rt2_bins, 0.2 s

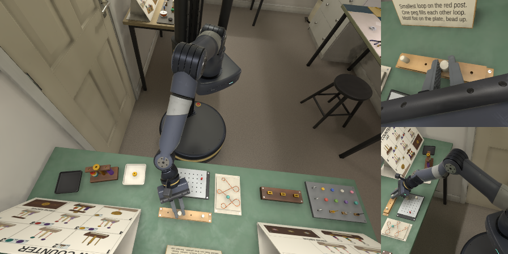R 603 -461 37, 75 -13 -65, -17 -98 0, 17. Camera 680 -506 802, -43 30 -85, 50 86 6

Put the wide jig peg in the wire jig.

0 127 130 145 128 128 128 255
